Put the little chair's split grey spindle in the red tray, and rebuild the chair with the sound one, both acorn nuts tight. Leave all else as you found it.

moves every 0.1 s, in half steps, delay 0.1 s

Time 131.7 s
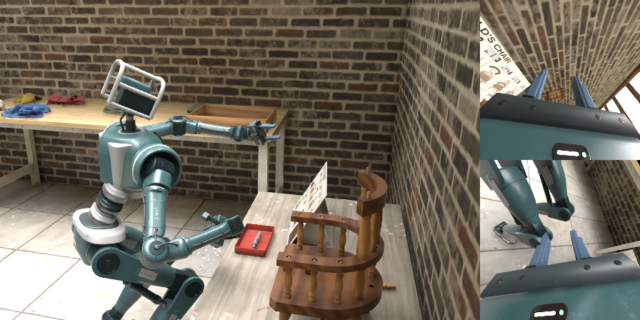C518 R466706654442552562518434573040e439681579 L539629757582480446463410478050e419632793

B523484570
B524483576
B526483579
B526483580
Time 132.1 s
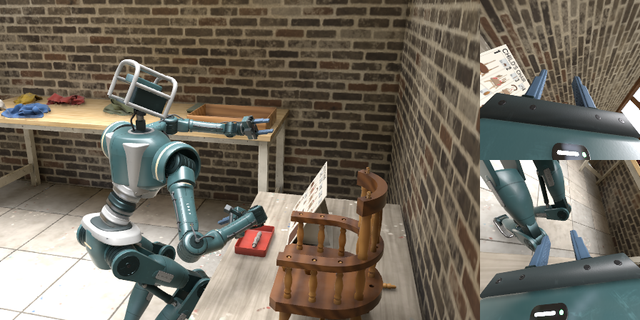C518 R479706668431552551505434575040e463681588 L533629783590480461468410471050e409632796

B525483577
B523484573
B521485566
B519487559
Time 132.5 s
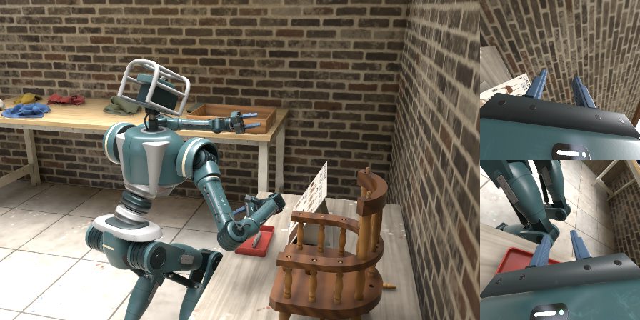C518 R492706689422552534488434574040e494681608 L519629813596480482475410465050e396632798

B516489549
B512492537
B507494524
B503497511
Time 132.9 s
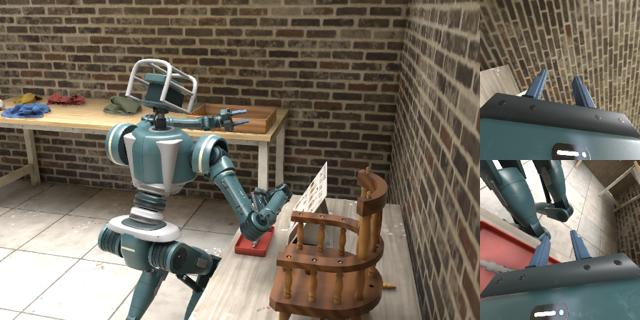C518 R498706704418552522478434572040e512681624 L507629831598480497480410462050e386632798

hold
hold
hold
hold
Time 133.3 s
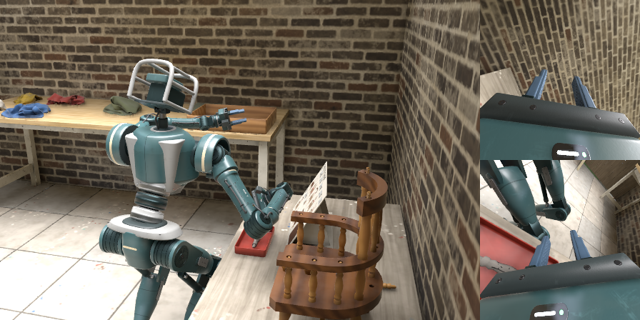C518 R499706706417552521476434571040e514681626 L505629833598480499481410461050e385632798

R509498492500500496500e507482489
R521496480502502492500e511464477
R542494462504504483500
R559492447505506478500
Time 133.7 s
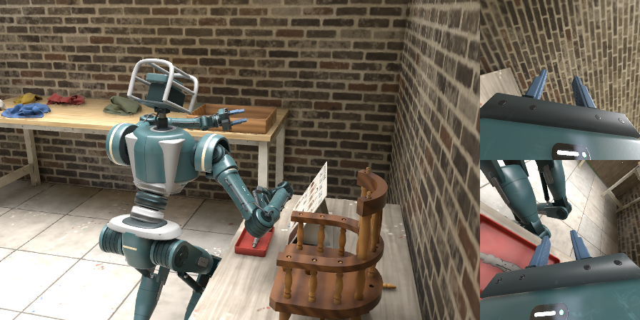C518 R502705703420555522474434571040e515676622 L505629833598480499481410461050e385632798

R578490433510514475500
R590492421514522473500
R597498414516528473500
R598502411516532473500
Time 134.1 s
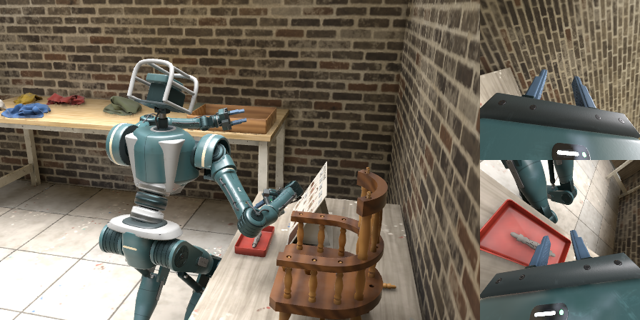C518 R516703691432566533470434569040e507674615 L505629833598480499481410461050e385632798

R600510410515536472500
R601514409513538471500
R605520412510538470500
R607524415504538469500e478518506
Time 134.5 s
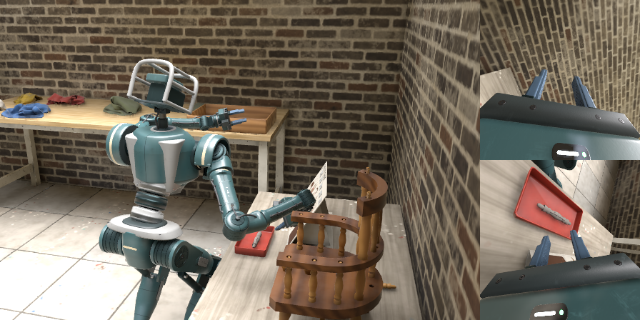C518 R539705670461573557475433569040e492675610 L505629833598480499481410461050e385632798

R610530416497538469500
R614532418491538470500
R618532420485534472500
R619532422479534473500
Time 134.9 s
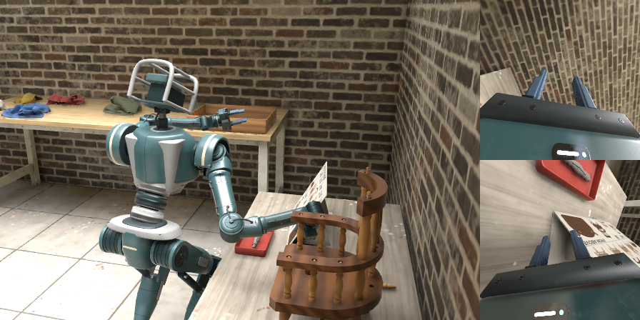C518 R562711652493579561481439577040e493676611 L505629833598480499481410461050e385632798

R621532423471534476500
R621530423466534476500
R621524423462532476500
R619520419458534477500
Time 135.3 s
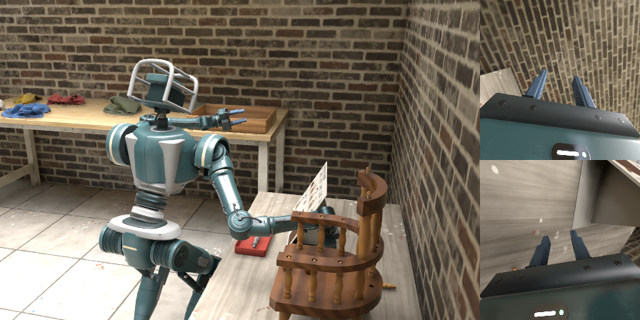C518 R583716638516588545490456589040e500674612 L505629833598480499481410461050e385632798

R619516415456536478500
R615514412458534477500
R602508418460530478500
R585504431467526481500
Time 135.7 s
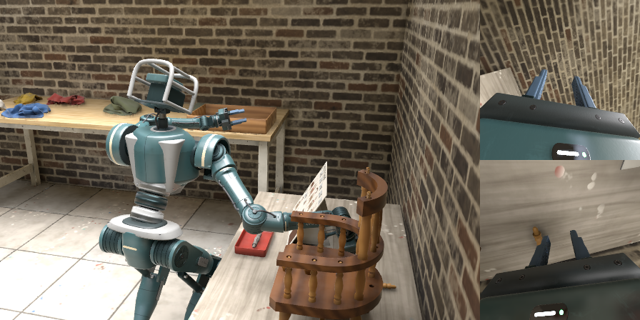C518 R610720618539592508510487599040e515669617 L505629833598480499481410461050e385632798

R559502452479520485500
R538502470486512490500e522488510
R518500487
R507500496496502498500
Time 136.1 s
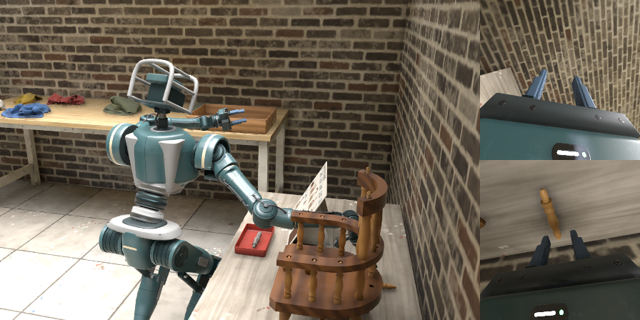C518 R620720610546588492520499598040e521667619 L505629833598480499481410461050e385632798

hold
hold
hold
hold
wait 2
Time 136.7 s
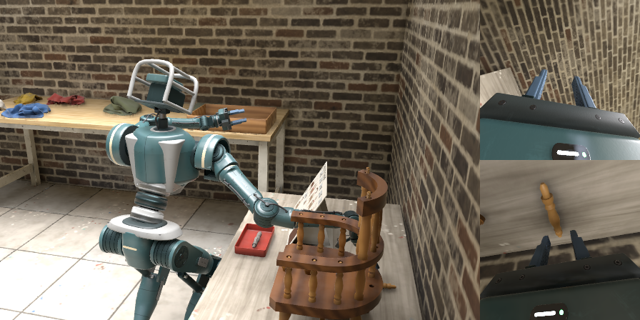C518 R621720609547588490521500598040e521666619 L505629833598480499481410461050e385632798

hold
R498512497
R497524492500502500500
R496536490
R499538494500502500500
R499538494
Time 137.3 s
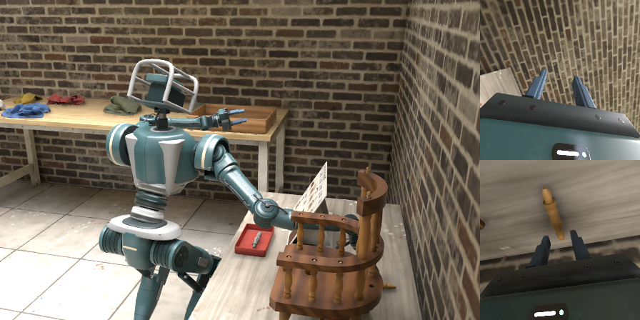C518 R621726608547588489522500597040e521668621 L505629833598480499481410461050e385632798

R501532497
R500528500
R500522500
R500514500
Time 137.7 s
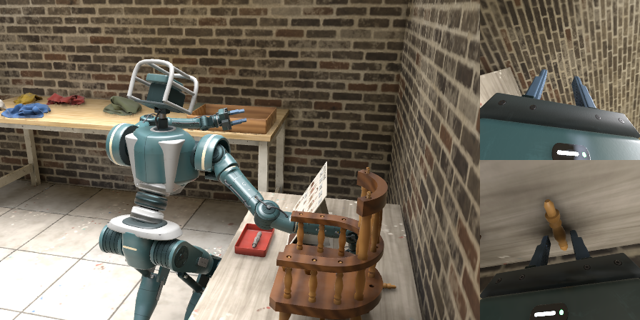C518 R621732607547588489523500597040e522670623 L505629833598480499481410461050e385632798

hold
hold
R500500500500502500460
hold
R500500500500500500500
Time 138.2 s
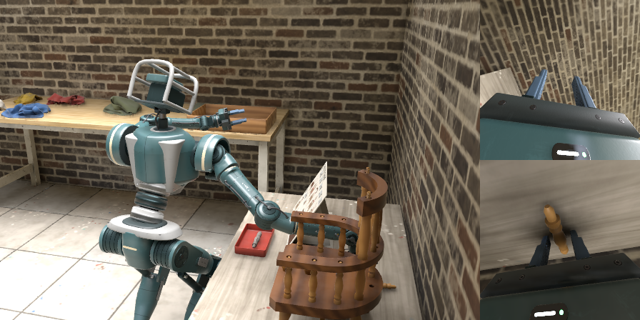C518 R621734607547588489523500597039e522670624 L505629833598480499481410461050e385632798

hold
hold
hold
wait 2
R500488500
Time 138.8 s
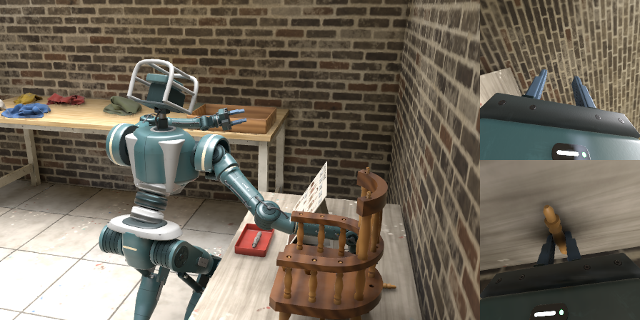C518 R621734607547588489523500597021e522670624 L505629833598480499481410461050e385632798

R500472500
R500450504503500501500
R499434514510502501500
R501432551533508508500
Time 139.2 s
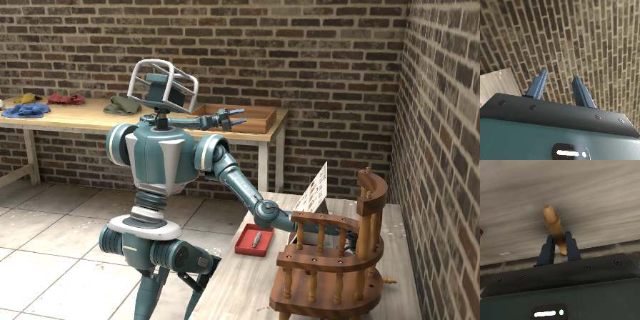C518 R621724609546588491524497597021e521668621 L505629833598480499481410461050e385632798

R504438589555514513500
R503444618567510517500
R494446628568502519500
R490442633567492517500
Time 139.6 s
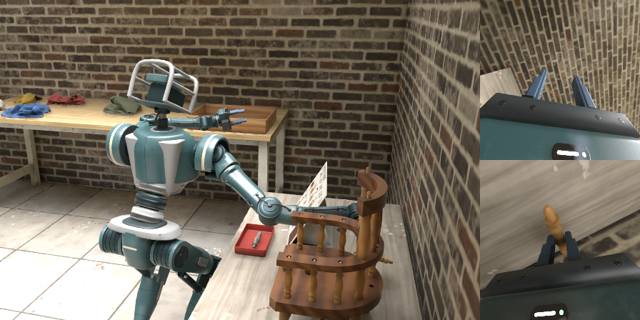C518 R621713627539590522531465588021e525667623 L505629833598480499481410461050e385632798

R488436632566486516500e527498528
R483430628561478512500
R478426624555470506500
R474422622552464501500
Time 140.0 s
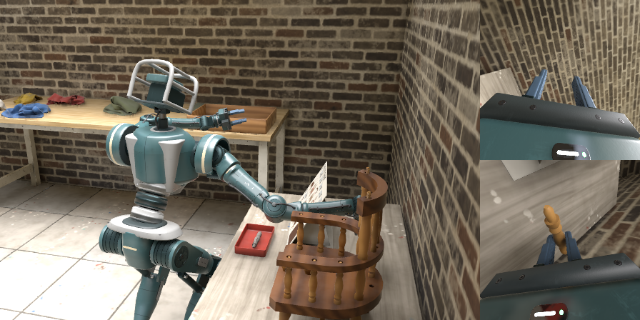C518 R618700654525574563527432569021e530667629 L505629833598480499481410461050e385632798

R471420617549462496500
R470416611543458490500
R467412607539456483500
R465410604535456476500
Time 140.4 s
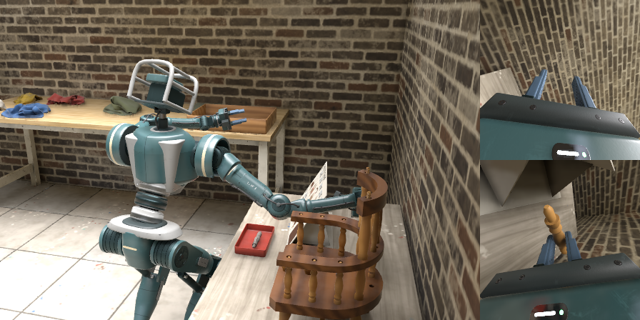C518 R612683678506548587506412548021e534668636 L505629833598480499481410461050e385632798

R463412600532456471500
R461410597527456464500
R461412592521456459500
R457412590517458455500
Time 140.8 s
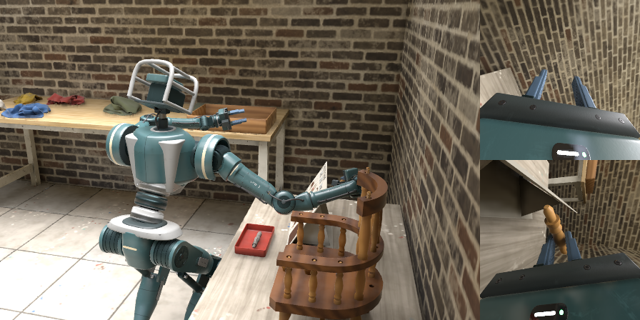C518 R603662700483529594469408523021e541667647 L505629833598480499481410461050e385632798

R455412587512462450500e523472526
R453416583509464445500e522466520
R451420580506466442500e522460517
R453432569501470445500
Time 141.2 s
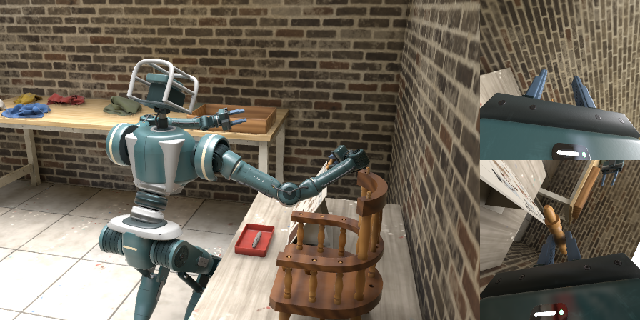C518 R595647716471531590437422507021e544662650 L505629833598480499481410461050e385632798

R458444557500476451500
R470462539498484463500
R482478525500490477500
R493490511
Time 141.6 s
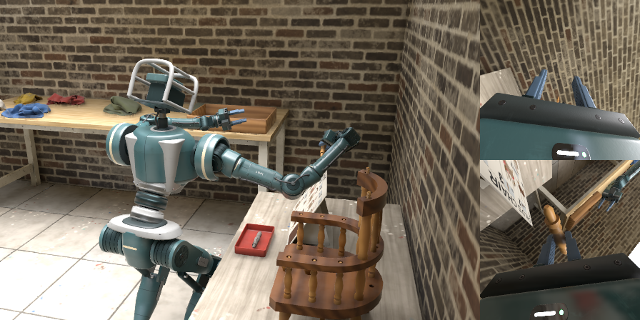C518 R587636726469541586416445496021e547655652 L505629833598480499481410461050e385632798

R498498504
R500500500500500500500
hold
hold
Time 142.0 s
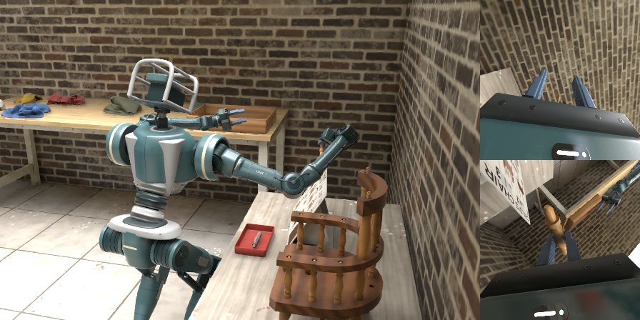C518 R586635727469542585415448495021e548654652 L505629833598480499481410461050e385632798

B500500499
B498502493
B495505483
B491508470
B488511458
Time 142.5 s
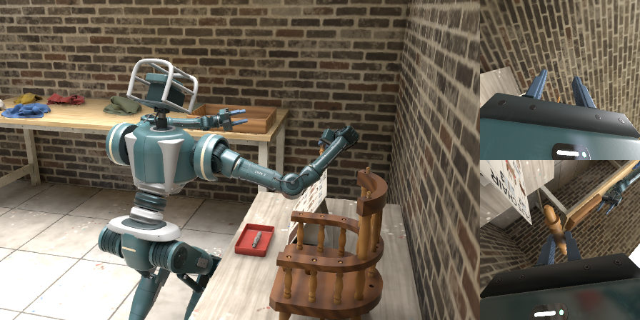C518 R586635723471542586415448497021e546654649 L507629831598480497480410462050e387631798

B485514446
B483517437
B481519430
B480520425
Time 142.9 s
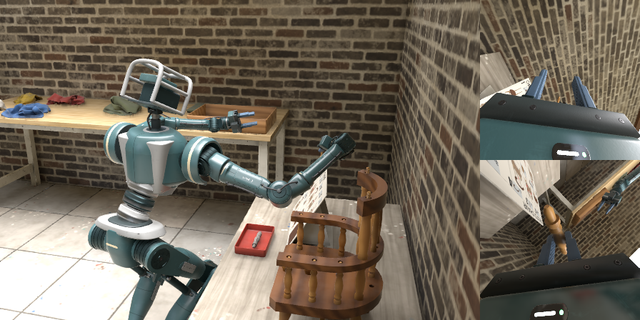C518 R581635691486542590415448511021e526654621 L521629810596480480474410466050e399631799

B479521420
B479521420
B479521421
B480521423
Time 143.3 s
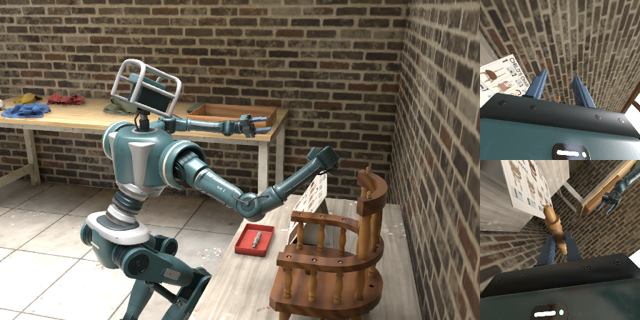C518 R566635650507542591420448530021e496654595 L535629780589480459467410472050e414632796

B481519429
B483517437
B485514446
B488511456
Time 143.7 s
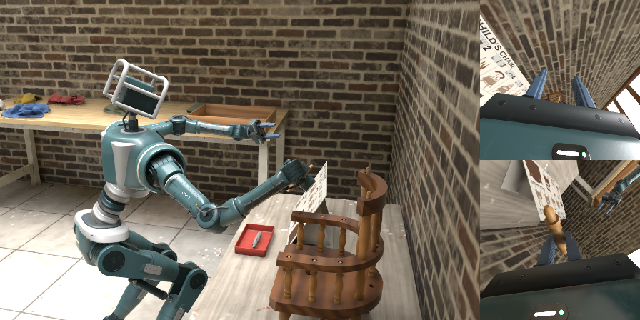C518 R548635621523542588427448544021e474654581 L541629754580480443462410479050e422632793

B492508468
B495505481
B498501491
B502496491
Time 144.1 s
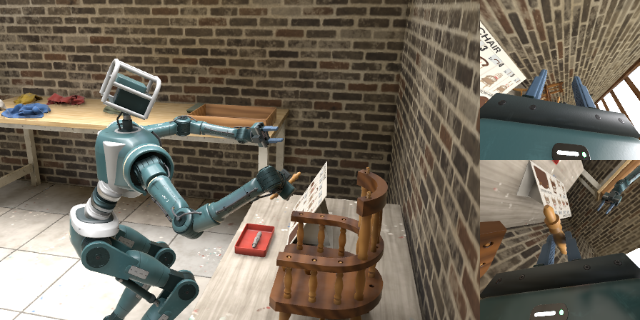C518 R535635606532542585432448551021e457654574 L542629739574480436460410483050e428632790

B507491481
B510485467
B513480454
B516475443
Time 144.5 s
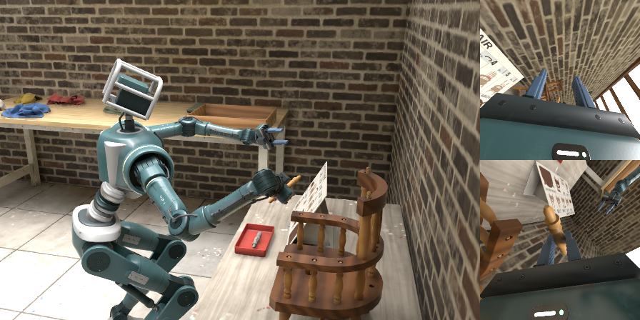C518 R535635596536542583435448555021e455654568 L548629729570480432460410485050e437631786

B519471434
B520468427
B521466423
B522464420
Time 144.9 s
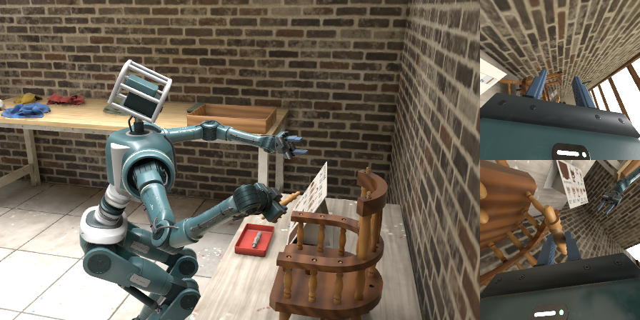C518 R528635562550542575446448566021e445654549 L565629690557480420458410493050e466631766

B522465421
B521466422
B520468427
B519470433
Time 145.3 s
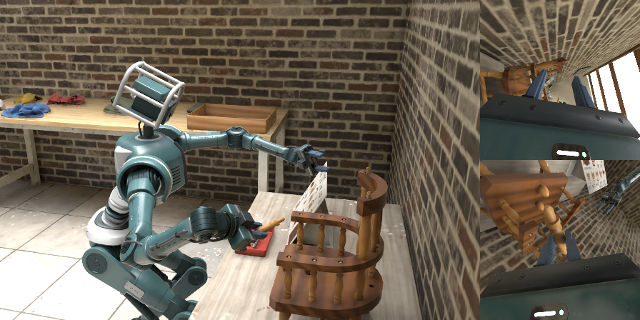C518 R510635522566542562462448576021e426654528 L576629638537480409457410502050e497631734

B516475443
B513480453
B510485465
B507490478
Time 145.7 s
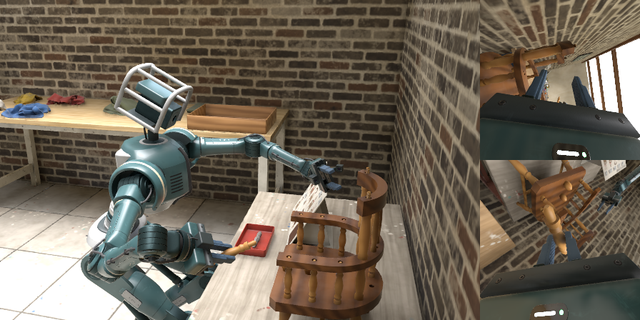C518 R491635495576542550476448582021e410654516 L576629598521480404458410510050e515632707

B503496490
hold
hold
hold
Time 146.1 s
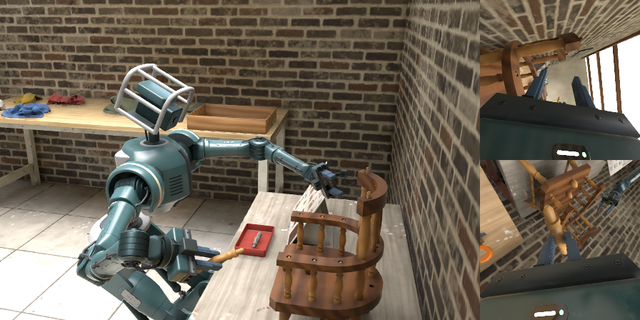C518 R486635489578542546479448583021e405654513 L575629589517480404458410511050e518632700

hold
hold
R512500508495496493500 L499512503501502504500
R526500518486490486500 L500530504504506511500
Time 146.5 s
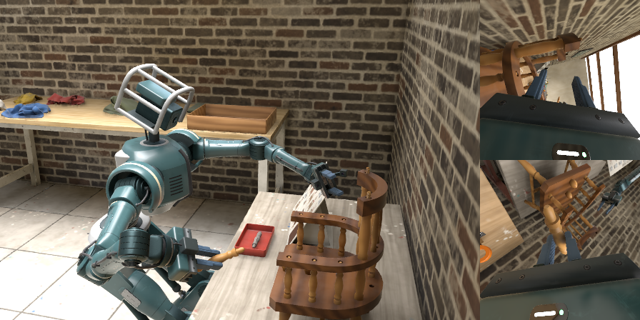C518 R486635489578542546479448583021e405654513 L575629589517480404459410511050e518632700

R551504532474480476500 L499558509510510522500
R574504547461472466500 L495580508516514530500
R596508560446468459500 L489592504518516540500
R607508568434466457500 L483590496517516545500
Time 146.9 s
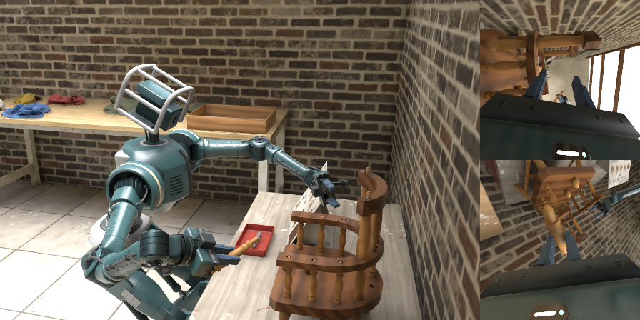C518 R498636497578537550457473586021e410656513 L574642591512491401476403506050e518632700

R615508572422468459500 L484566491512512536500
R615508572417470461500 L486540491507506525500
R615508572407470465500 L492518495503502514500
R614508568402470469500
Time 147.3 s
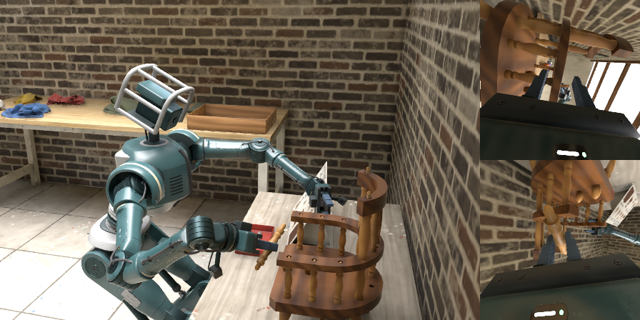C518 R522638512578542546439535571021e424659515 L571654589506500400500400500050e518633696

R612510564398470475500 L500500500
R609516561394470481500
R604522554392472486500
R598530550391472490500
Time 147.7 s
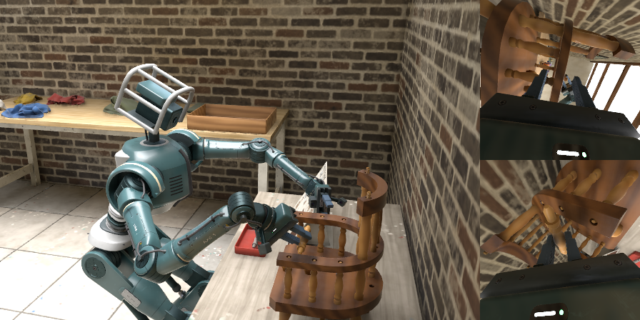C518 R545641525578556526439578514021e441656519 L571654589506500400500400500050e518633696

R594538543391472495500
R588544535390472499500
R583554526390472504500
R580560519393472505500
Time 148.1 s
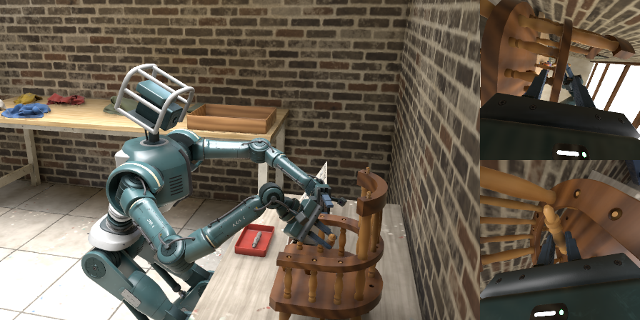C518 R566650535578562490447556436021e458652527 L571654589506500400500400500050e518633696

R574566514401472504500
R566564509415474502500
R546550504440482499500
R529532502463488499500
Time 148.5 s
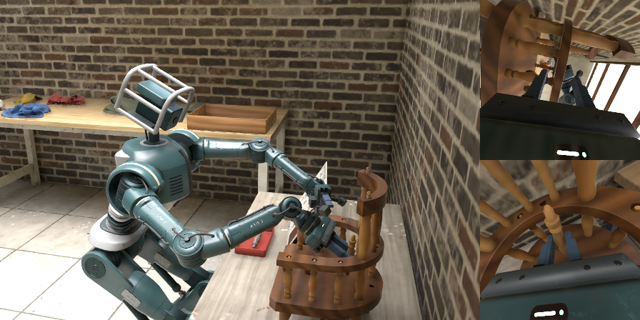C518 R579662537580552470460510409021e464653533 L571654589506500400500400500050e518633696

R513516501484494498500
R504506500496498500500
R499502498
hold
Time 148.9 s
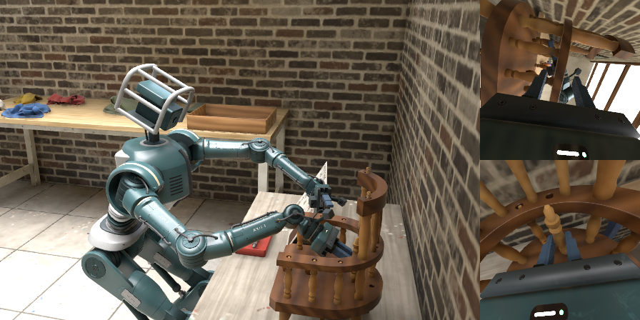C518 R581665538582548468463500407021e466654534 L571654589506500400500400500050e518633696

L499500498
R504498499 L500500489
R507496497e503496503 L502500478e498496473
R508496499502498499500 L502500461
R508498499 L502498448
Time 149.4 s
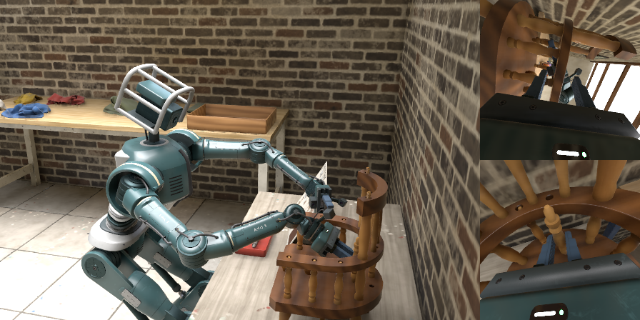C518 R582664537582548468463500407021e466654535 L571654587506500400500400500050e518633694

R506498500 L502502444
L505502447
L503500456
L501500470
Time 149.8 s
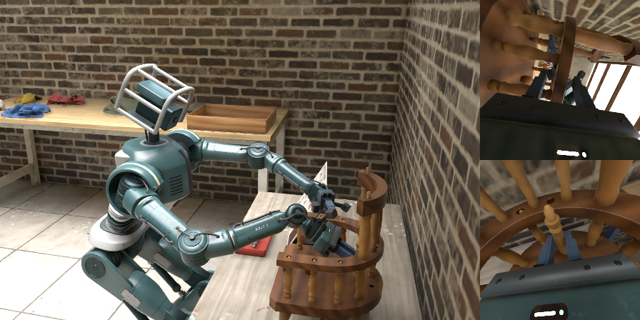C518 R583664537582548469464501407021e467653535 L572654576506500400500400500050e516635681

L502500484
hold
hold
hold
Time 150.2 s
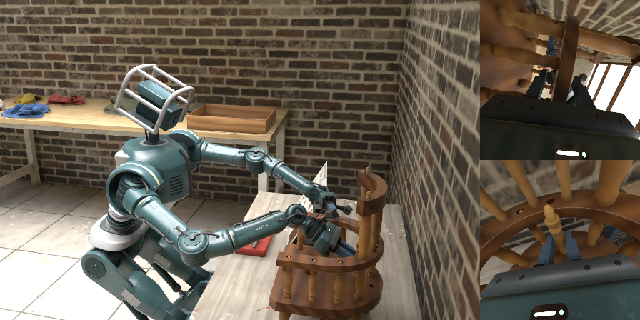C518 R583664537582548469464501407021e467653535 L572654571506500400500400500050e514636675

L500500500500500500460
L500500500500500500460
L500500500500500500460
L500500500500500500460
hold
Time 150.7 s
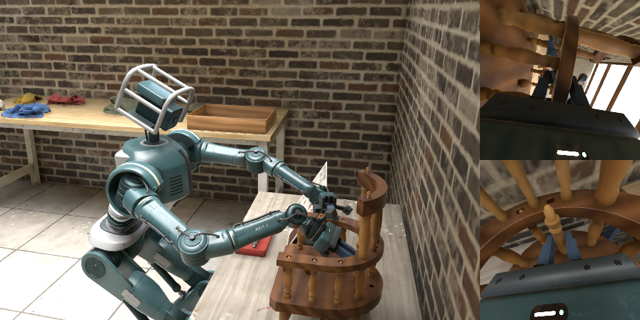C518 R583664537582548469464501407021e467653535 L572654571506500400500400500032e514636675

hold
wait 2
L500496500
L500488500496500500500
L500476500493500498500
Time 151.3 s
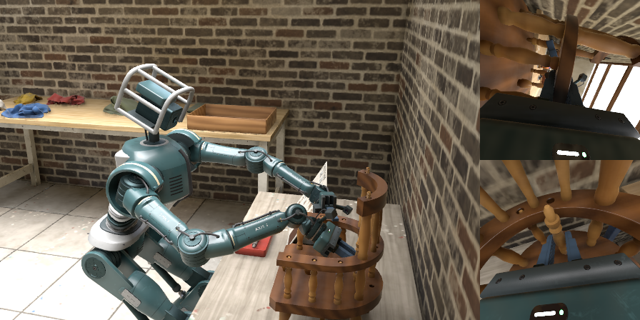C518 R583664537582548469464501407021e467653535 L572654571506500400500400500020e514636676

L498458501
L498446501
L498446501490500497500
L500452500
